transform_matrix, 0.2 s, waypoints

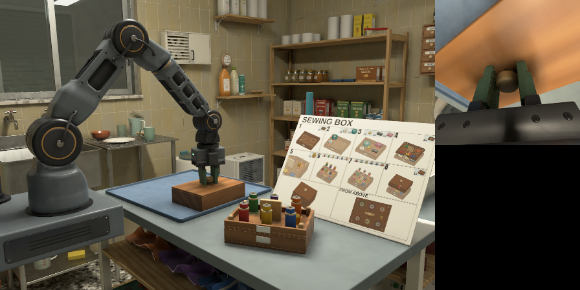R 503 -47 71, 0 0 -100, 95 -32 0, 27. Base. Camera -229 -947 381, 64 75 -17, 76 -65 -2
matrix: 0.316 0.949 -0.004 0.503 0.949 -0.316 -0.002 -0.047 -0.004 -0.003 -1.000 0.071; gripper: 0.027
base: 0.000 0.000 0.000

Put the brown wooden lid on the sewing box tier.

matrix: 0.349 0.937 -0.004 0.503 0.937 -0.349 -0.002 -0.049 -0.004 -0.003 -1.000 0.095; gripper: 0.000
